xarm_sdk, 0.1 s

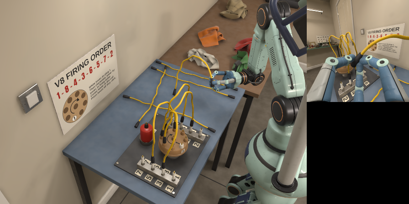R 323 -61 1078, 56 81 15, 73 -40 -56, 8, tips 0 -15 146, 7 9 141, -5 8 141. Base. Camera 41 943 1904, 37 -63 -69, -86 -52 1
arm.set_servo_cartesian([322.8, -60.7, 1078.1, -74.7, -54.7, -47.4])
arm.set_gripper_position(48)
arm.move_thumb(0.0, -15.3, 145.8)
arm.move_index(6.6, 8.8, 141.1)
arm.move_middle(-4.5, 8.5, 140.6)
base.move(0.0, 0.0, 0.0)

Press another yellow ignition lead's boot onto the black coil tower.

arm.set_servo_cartesian([322.4, -60.8, 1078.3, -74.6, -54.7, -47.4])
arm.set_gripper_position(0)
arm.move_thumb(0.0, 9.8, 129.8)
arm.move_index(-6.5, -7.2, 129.1)
arm.move_middle(8.6, -6.5, 129.4)
base.move(18.6, -28.0, 0.0)
